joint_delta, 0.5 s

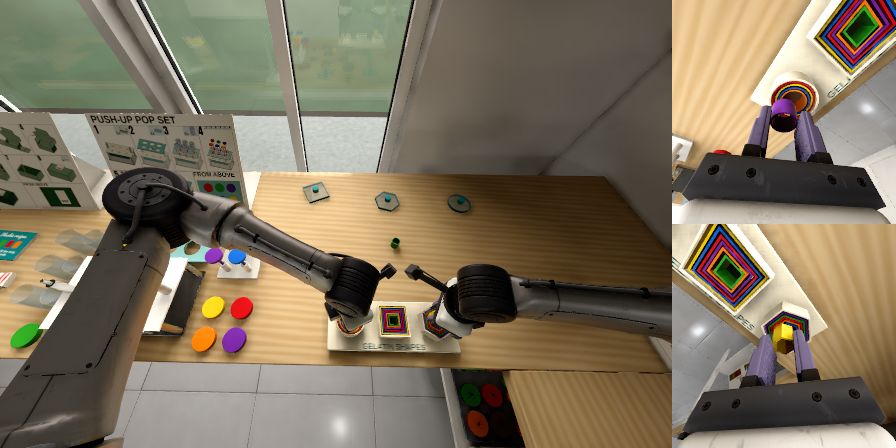R joints 97 54 -114 137 79 -74 18, 351 -216 99, 0 1 -100, 91 -42 0, 24. L joints 91 15 -105 122 83 -78 48, 341 -10 98, 0 0 -100, -86 -50 0, 31. Torso joints 312. Base. Camera 229 6 628, 54 5 -84, 10 -100 0

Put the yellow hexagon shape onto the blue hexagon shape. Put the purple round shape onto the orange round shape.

R492525491503485503489499 L490479495497492503485499 B500500500
